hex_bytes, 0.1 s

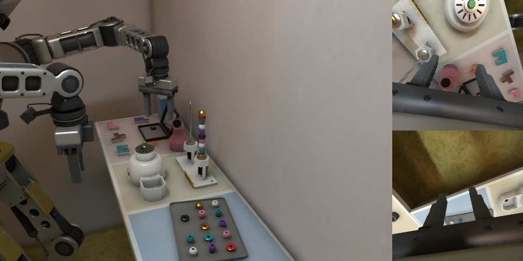R -259 435 705, 0 100 0, -17 0 98, 40. L -113 456 1074, 0 100 0, -92 0 40, 66. Camera 1438, 0 43 90, 100 0 0

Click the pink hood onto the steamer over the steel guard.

800800800800800800A316D77EF80A802802731676
